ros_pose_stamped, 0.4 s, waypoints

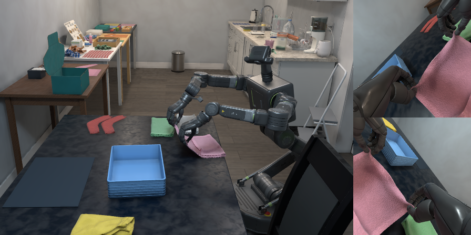R 659 32 859, 11 0 -99, 93 34 10, 1, tips 17 43 122, 22 59 125, 4 58 124, -13 54 121, -28 56 109. L 660 262 860, 11 1 -99, -93 35 -10, 0, tips 17 -44 122, 21 -59 125, 4 -56 124, -12 -53 122, -28 -55 109. Base. Camera 1158 1804 1632, -26 -89 -37, -96 27 2
right_pose: {position: {x: 0.6595, y: 0.0321, z: 0.8591}, orientation: {x: 0.573, y: 0.818, z: 0.031, w: 0.045}}
right_gripper: {position: 0.0007}
right_thumb: {thumb_x: 0.0171, thumb_y: 0.0427, thumb_z: 0.1219}
right_index: {index_x: 0.0217, index_y: 0.0590, index_z: 0.1249}
right_middle: {middle_x: 0.0044, middle_y: 0.0577, middle_z: 0.1242}
right_ring: {ring_x: -0.0126, ring_y: 0.0541, ring_z: 0.1212}
right_little: {little_x: -0.0275, little_y: 0.0560, little_z: 0.1095}
left_pose: {position: {x: 0.6601, y: 0.2619, z: 0.8599}, orientation: {x: -0.568, y: 0.821, z: -0.030, w: 0.047}}
left_gripper: {position: 0.0000}
left_thumb: {thumb_x: 0.0168, thumb_y: -0.0436, thumb_z: 0.1222}
left_index: {index_x: 0.0211, index_y: -0.0589, index_z: 0.1251}
left_middle: {middle_x: 0.0038, middle_y: -0.0564, middle_z: 0.1245}
left_ring: {ring_x: -0.0124, ring_y: -0.0532, ring_z: 0.1217}
left_little: {little_x: -0.0276, little_y: -0.0549, little_z: 0.1094}
base: {forward: 0.0000, left: 0.0000, turn_left: 0.000}

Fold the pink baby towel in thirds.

right_pose: {position: {x: 0.5961, y: 0.0380, z: 0.8635}, orientation: {x: 0.555, y: 0.823, z: 0.064, w: 0.102}}
right_gripper: {position: 0.0000}
right_thumb: {thumb_x: 0.0175, thumb_y: 0.0564, thumb_z: 0.1160}
right_index: {index_x: 0.0203, index_y: 0.0489, index_z: 0.1213}
right_middle: {middle_x: 0.0047, middle_y: 0.0545, middle_z: 0.1231}
right_ring: {ring_x: -0.0126, ring_y: 0.0540, ring_z: 0.1212}
left_pose: {position: {x: 0.5967, y: 0.2682, z: 0.8640}, orientation: {x: -0.552, y: 0.826, z: -0.063, w: 0.097}}
left_thumb: {thumb_x: 0.0169, thumb_y: -0.0573, thumb_z: 0.1161}
left_index: {index_x: 0.0204, index_y: -0.0478, index_z: 0.1210}
left_middle: {middle_x: 0.0041, middle_y: -0.0531, middle_z: 0.1231}
left_ring: {ring_x: -0.0125, ring_y: -0.0540, ring_z: 0.1217}
left_little: {little_x: -0.0275, little_y: -0.0555, little_z: 0.1094}
